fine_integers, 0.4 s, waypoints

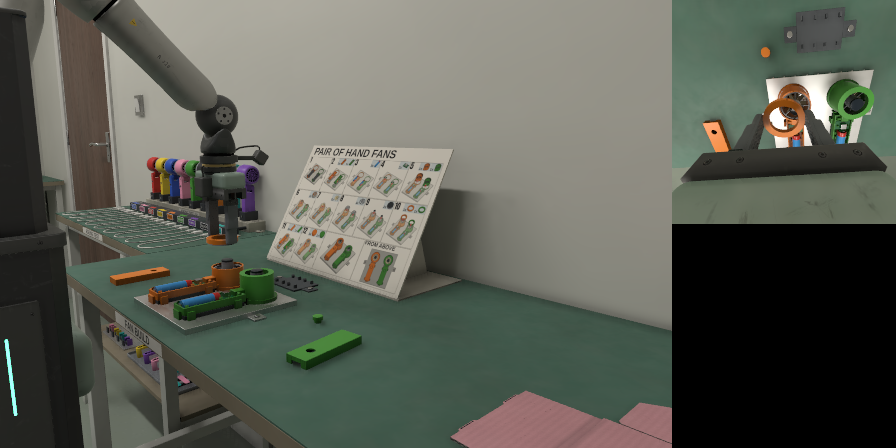R 62 -400 107, 1 0 -100, -100 0 -1, 58. Base. Camera -834 81 304, 75 -64 -18, -65 -76 -1
6245,-39990,10693,-22215,22160,-83,5827,0,0,0

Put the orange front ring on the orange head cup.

4256,-39711,8538,-22329,22099,13,4828,-51,2,0
